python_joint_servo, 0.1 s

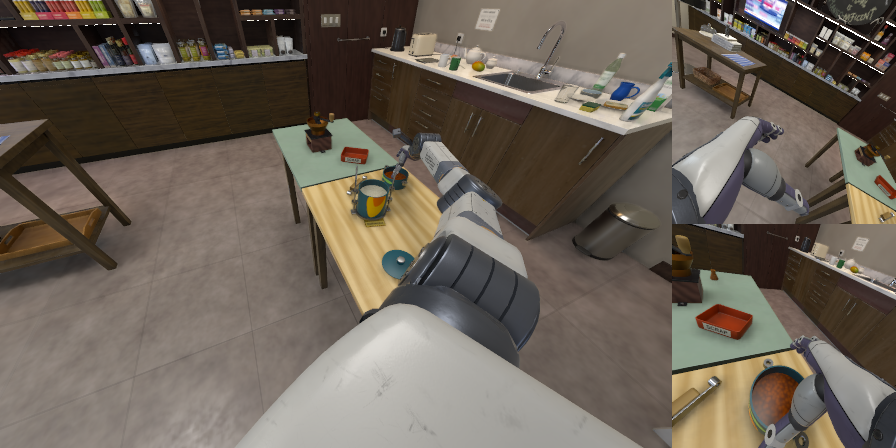R joints 10 70 11 40 65 -43 27, 425 -879 84, 38 7 -92, 33 -94 6, 96, tips 15 -32 111, 21 124 112, 4 126 113, -12 126 109, -29 121 88. L joints 59 20 -12 105 56 -88 72, 607 93 427, 10 -86 -49, -99 -14 4, 96, tips 15 12 123, 21 -106 124, 4 -106 125, -13 -107 122, -28 -104 102. Torso joints 680. Base. Head -52 45. Camera 100 -63 593, 44 -55 -71, -78 -62 0
right.servo_j([0.176, 1.220, 0.192, 0.704, 1.130, -0.744, 0.467])
right.gripper.move(0.096)
right.move_thumb(0.015, -0.032, 0.111)
right.move_index(0.021, 0.124, 0.112)
right.move_middle(0.004, 0.126, 0.113)
right.move_ring(-0.012, 0.126, 0.109)
right.move_little(-0.029, 0.121, 0.088)
left.servo_j([1.030, 0.352, -0.215, 1.831, 0.972, -1.544, 1.254])
left.gripper.move(0.096)
left.move_thumb(0.015, 0.012, 0.123)
left.move_index(0.021, -0.106, 0.124)
left.move_middle(0.004, -0.106, 0.125)
left.move_ring(-0.013, -0.107, 0.122)
left.move_little(-0.028, -0.104, 0.102)
torso.move(0.680)
base.move(0.000, 0.000, 0.000)
head.move(-0.901, 0.794)

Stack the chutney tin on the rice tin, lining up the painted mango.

right.servo_j([0.223, 1.177, 0.163, 0.651, 1.110, -0.696, 0.438])
right.move_thumb(0.015, -0.030, 0.112)
right.move_index(0.021, 0.120, 0.116)
right.move_middle(0.004, 0.120, 0.116)
right.move_ring(-0.012, 0.120, 0.113)
right.move_little(-0.028, 0.117, 0.092)
